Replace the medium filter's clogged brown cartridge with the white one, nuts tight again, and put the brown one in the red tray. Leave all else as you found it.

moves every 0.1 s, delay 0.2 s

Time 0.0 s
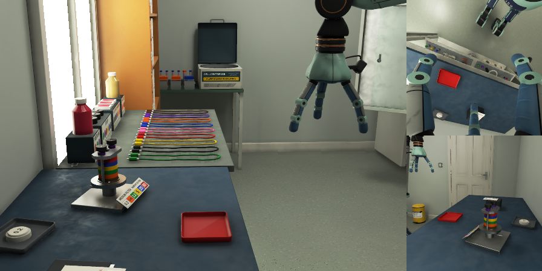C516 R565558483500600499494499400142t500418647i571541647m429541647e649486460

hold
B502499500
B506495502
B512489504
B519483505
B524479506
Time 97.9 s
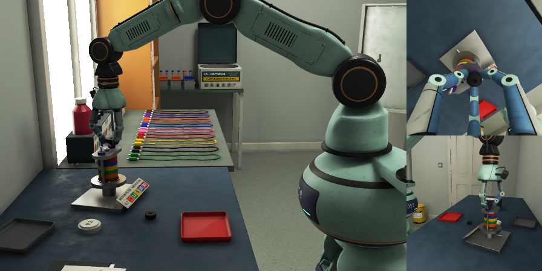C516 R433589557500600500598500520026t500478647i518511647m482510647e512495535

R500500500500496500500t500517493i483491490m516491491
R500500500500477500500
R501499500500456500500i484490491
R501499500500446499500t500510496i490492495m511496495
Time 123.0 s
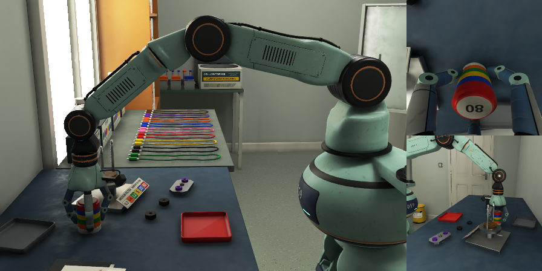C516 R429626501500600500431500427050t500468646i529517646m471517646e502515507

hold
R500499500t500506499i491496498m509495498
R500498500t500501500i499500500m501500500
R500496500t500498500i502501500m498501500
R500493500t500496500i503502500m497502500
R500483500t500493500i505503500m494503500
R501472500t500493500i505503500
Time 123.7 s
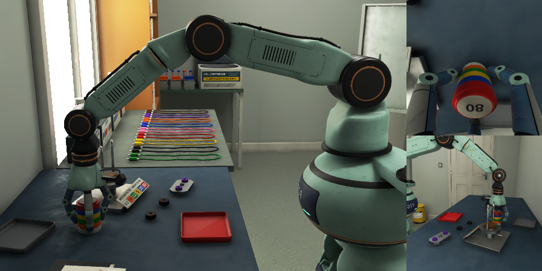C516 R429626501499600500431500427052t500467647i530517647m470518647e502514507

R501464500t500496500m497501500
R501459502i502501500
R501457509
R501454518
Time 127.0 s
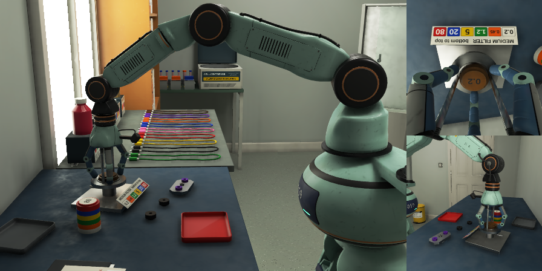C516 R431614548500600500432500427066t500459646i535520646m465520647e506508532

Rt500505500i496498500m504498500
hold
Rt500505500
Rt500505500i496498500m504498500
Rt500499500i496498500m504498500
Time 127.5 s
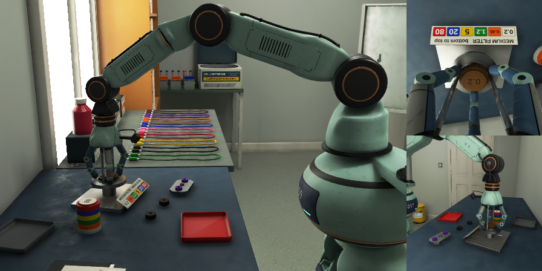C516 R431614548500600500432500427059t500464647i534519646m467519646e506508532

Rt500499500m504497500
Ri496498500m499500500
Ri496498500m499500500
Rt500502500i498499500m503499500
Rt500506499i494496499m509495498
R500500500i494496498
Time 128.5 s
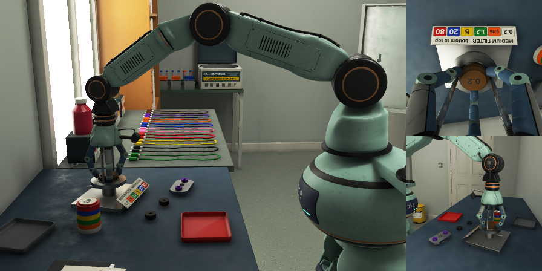C516 R431613548500600500432500427052t500465646i529516646m471517646e506507532

R501457500t500510497i488494496m512492496
R500456500t500511497i487493496m514491496
R500455500t500512497i486492496m515491495
R505461497t500512496i485491495m516490494
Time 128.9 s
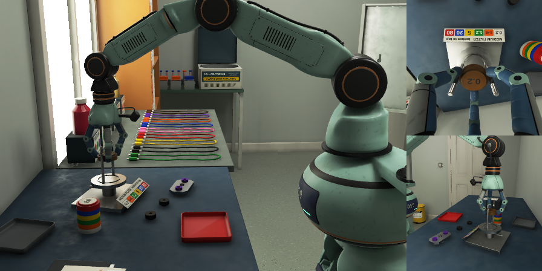C516 R431596548499600500432500427051t500466646i528516646m472517646e509499531

R512470492500500499500
R524482483500500498500t500513496i485491494m517490493
R537496474500500498500
R545506469500500498500
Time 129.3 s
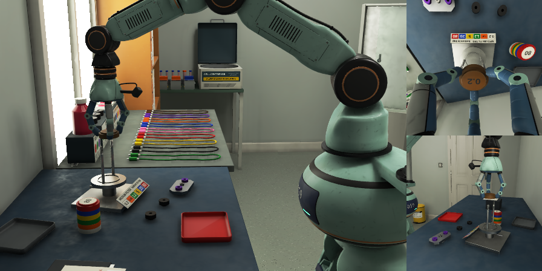C516 R435580546500600500432500427050t500466646i528516646m472517646e514489529

R548513468500500497500
R547519469500500497500
R545524470500500497500
R542527471
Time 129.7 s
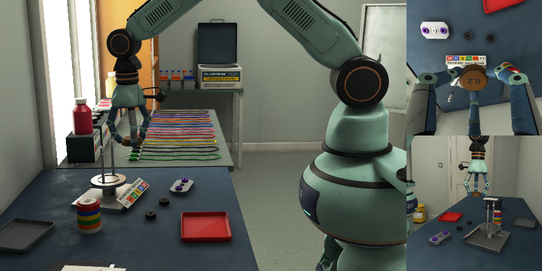C516 R454584532503600501432502427050t500466646i528516646m472517646e524475523

R541530472500500498500
R540532473500500497500
R538531474500500497500
R538531474500500498500i484492494m516489494
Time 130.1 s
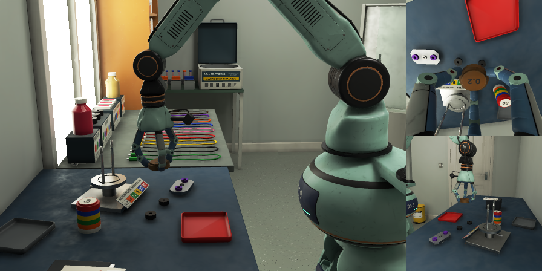C516 R473596519506600501432505427050t500466646i528516646m472517646e529470516

R540531474500500498500
R536528476500500498500
R531525479500500498500
R523518484
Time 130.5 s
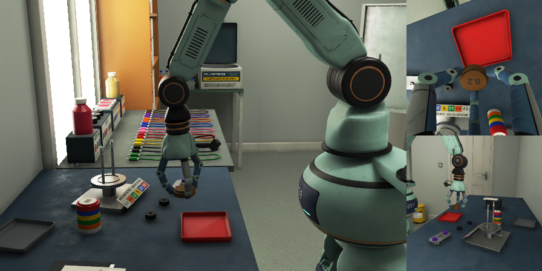C516 R490610508509600502432507427050t500466646i528517646m472516646e528471510

R515512490
R509507494
R505503497
R502501499
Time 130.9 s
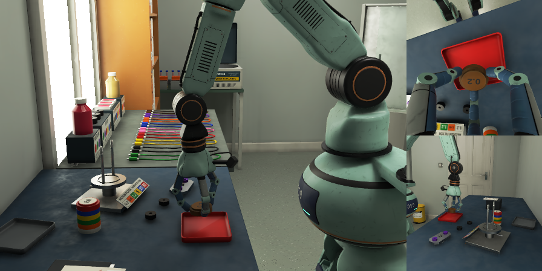C516 R498616502510599502432508427050t500466646i528517646m472516646e526473505

hold
hold
R500502500
R500504500i485490494
R502510499
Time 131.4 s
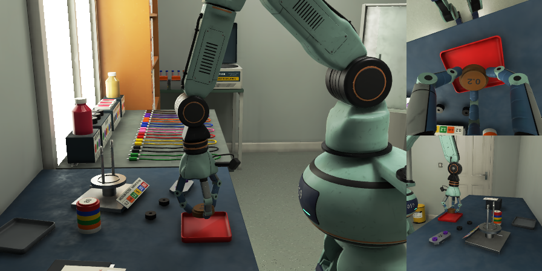C516 R500617501510599502432508427050t500466646i528517646m472516646e526474505

R503516498
R503518498
R502516499499500500500
R501511500
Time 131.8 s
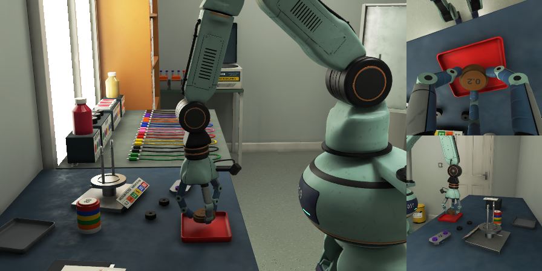C516 R500622500510599502432508427050t500466646i528516646m472516646e523477504

R501507501
hold
hold
Rt500510497i488493496m512492496
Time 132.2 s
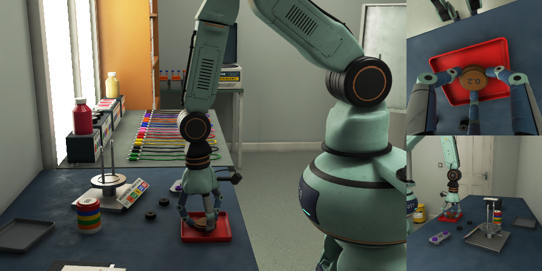C516 R501627500510599501432508427050t500466646i528516646m472516646e520481504

R501500500t500503499i496498499m504497499
R501499500t500499500i501501500m499501500
R500497500t500497500i503502500m497502500
R500490500t500495500i504502500m496502500
R498483500t500494500i506504500m494503500
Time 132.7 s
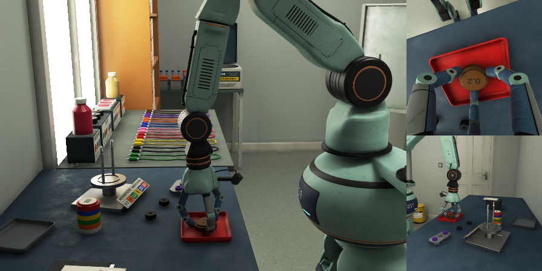C516 R501627500510599501432508427052t500465646i529516646m471517646e520480504

R492476500t500496500
R482471500500500501500i503502500
R468473500
R455477500500500502500
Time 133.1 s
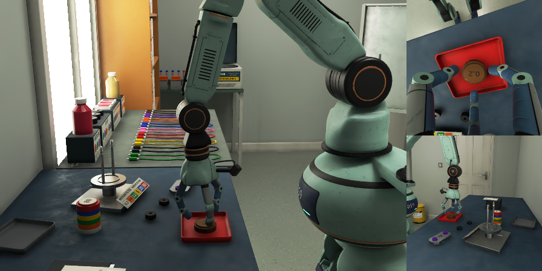C516 R499620500510599501432508427064t500459646i534520646m466520646e524475505

R450481500500500502500
R449482500500500502500
R448484500500500502500
R447486500500500503500
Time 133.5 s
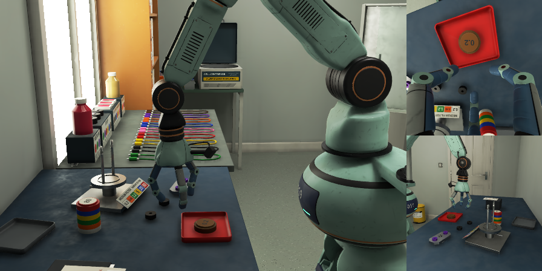C516 R482609500508600501432506427066t500459646i535520646m465520646e525474506

R446489500
R446492500499500502500
R445495500499500503500
R447497499500500503500
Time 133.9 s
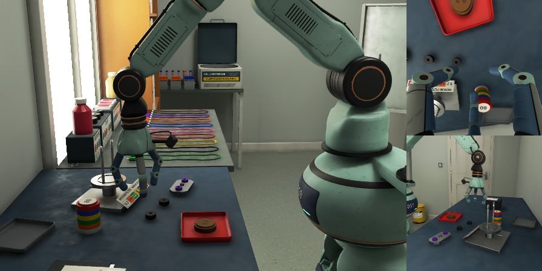C516 R461603501505600501432504427066t500459646i535520646m465520646e519481507

R452500499500500503500
R460505499
R475510500500500502500
R489514500500500502500
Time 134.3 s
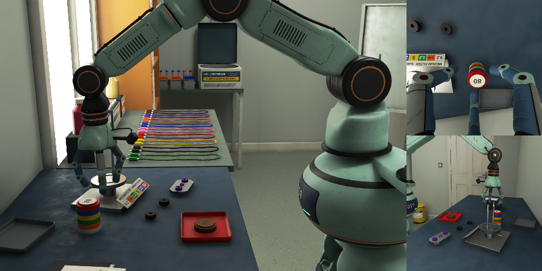C516 R438601501503600500432502427066t500459646i535520646m465520646e510495507

R496511500
R499507500
hold
hold
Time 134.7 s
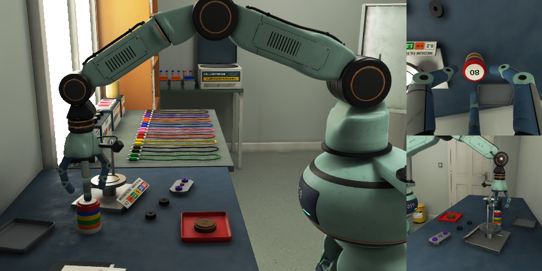C516 R429606501501600500432501427066t500459646i535520646m465520646e506504507

hold
R501502499
R501506499
R500514499
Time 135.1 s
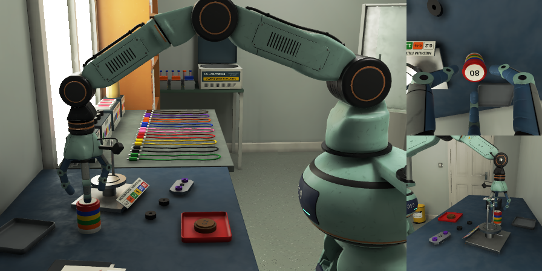C516 R428607501500600500432500427066t500459646i535520646m465520646e505504507

R500522499
R500529500
R500531500
R500530500
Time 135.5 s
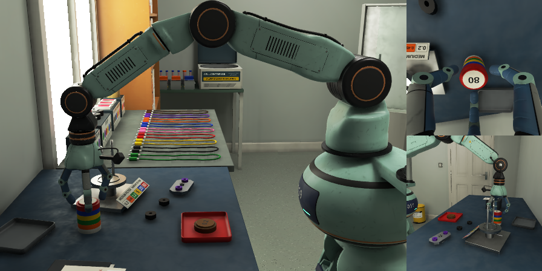C516 R429613501500600500432500427066t500459646i535520646m465520646e504507507

R499526500500500501500
R499519500
R500511500
R500506500
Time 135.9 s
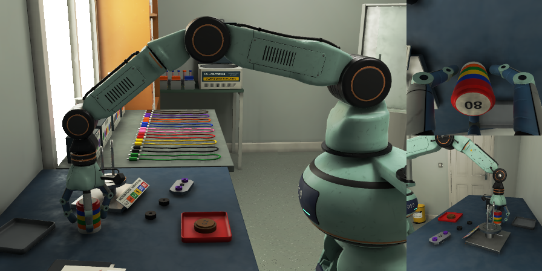C516 R429627501500600500432500427066t500459646i535520646m465520646e502515507

R500503500
hold
hold
Rt500505500i496498500m504498500
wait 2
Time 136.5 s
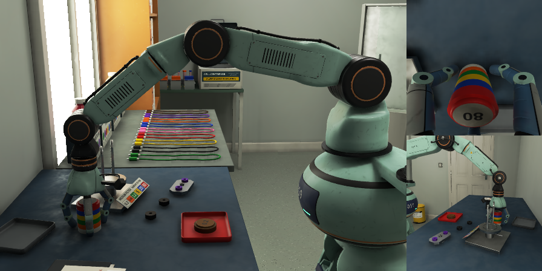C516 R429629501500600500432500427066t500459646i535520646m464520646e501517507

Rt500505500i496498500m504498500
Rm504498500
Rt500505500i496498500m504498500
Rt500505500m504498500
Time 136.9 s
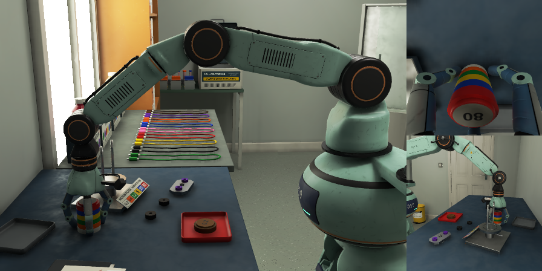C516 R429629501500600500432500427057t500465646i532518646m468518646e501517507

Rt500499500i497498501m499500500
Rt500503499i497498499m504497499
Rt500508497i490494497m510493497
Rt500514496i485491495m517490494
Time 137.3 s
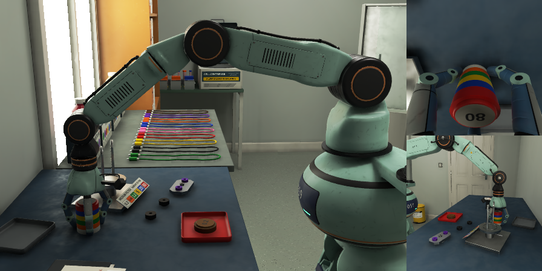C516 R429629501500600500432500427054t500466647i530517646m469518647e501517507

Rt500514496i484491495m517490494
R501500500
R501499500t500512496
R500495500
R500489500m516491494
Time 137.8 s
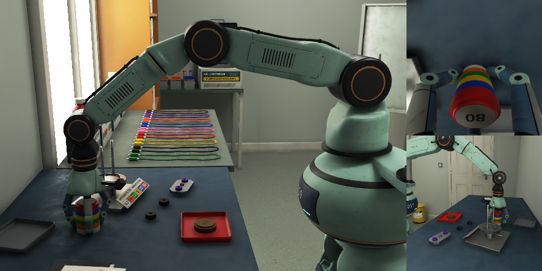C516 R429629501500600500432500427050t500469646i529517646m471517646e501517507

R500479502
R501468505
R502460511
R503456518
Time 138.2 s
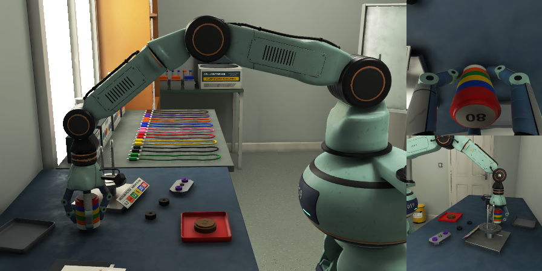C516 R429624501500600500432500427050t500469646i529517646m471517646e502514507

R502454524
R503455524
R503456526
R504457528
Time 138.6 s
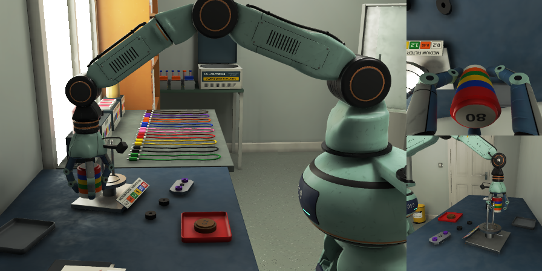C516 R430605508499600500432499427050t500469646i529517646m471517646e507500511

R504462534
R505467540
R505476544
R505485547500501499500
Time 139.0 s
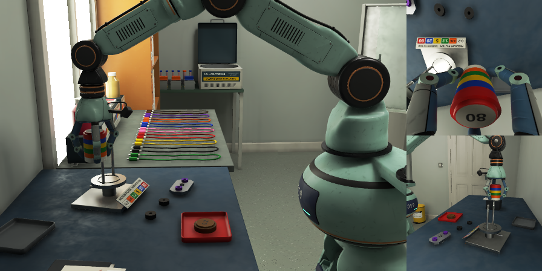C516 R431587521499600500432499427050t500469646i529517646m471517646e512490517

R505493544
R504501536
R503508524
R502512513
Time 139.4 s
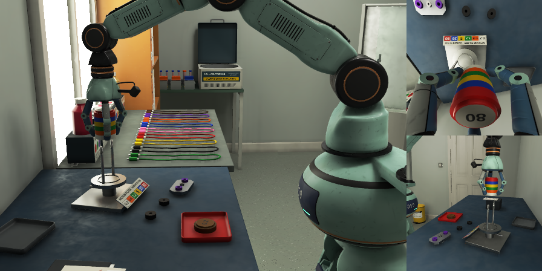C516 R434579541500600499431499427050t500469646i529517646m471517646e515487527

R501511504
R500507501
R500503500
hold
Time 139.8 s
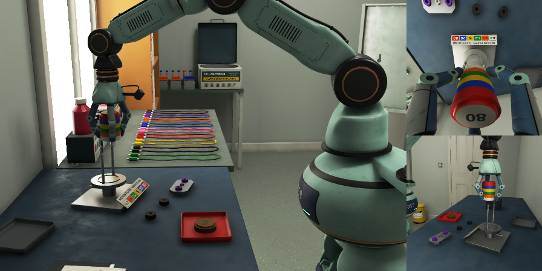C516 R435583548500600499431500427050t500469646i529517646m471517646e514489530

hold
Ri484492494
R500500500
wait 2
R500501500
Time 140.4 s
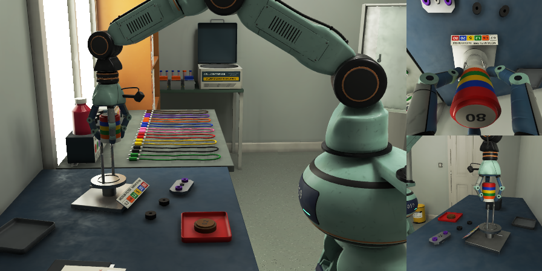C516 R435585548500600500431500427050t500469646i529517646m471517646e514490530

R500504500
R500513500
R500523501
R500529501
R500532500
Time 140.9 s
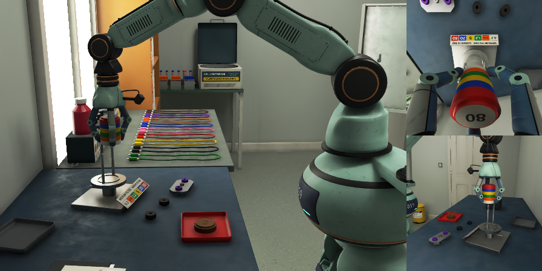C516 R435587548500600500431500427050t500469646i529517646m471517646e513491530

R498531500
R497529500
R494524501
R492517502
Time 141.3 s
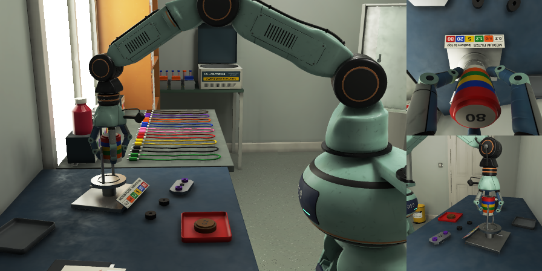C516 R435601548500600500431500427050t500469646i529517646m471517646e510497531

R494514502
R496513501
R498510500
R500507500
